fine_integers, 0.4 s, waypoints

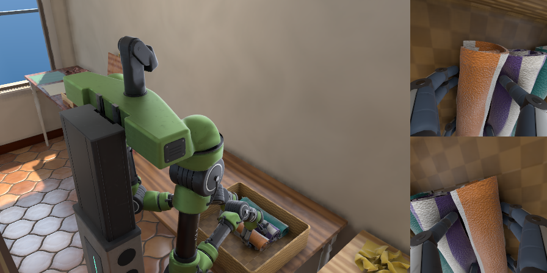R 448 -170 833, 19 -3 -98, -97 14 -19, 74, tips 0 -47 146, 12 43 147, -12 43 147. L 447 -23 833, 19 0 -98, 98 3 19, 73, tips 0 47 145, 12 -44 147, -12 -44 147. Base. Camera -424 -837 1920, 57 66 -48, 76 -65 1
44763,-17028,83337,-19702,22709,-2253,7366,0,-4742,14574,1152,4339,14694,-1151,4330,14689,44699,-2320,83316,20868,21552,2054,7334,0,4668,14546,1152,-4371,14677,-1151,-4382,14680,0,0,0

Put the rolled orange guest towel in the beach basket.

44196,-17003,83235,-19883,22911,-1809,8510,0,-4956,14564,1152,5265,14575,-1152,5230,14589,44077,-2312,83229,21078,21764,1622,8711,0,5032,14594,1152,-5340,14568,-1152,-5343,14569,-3,-4,-1
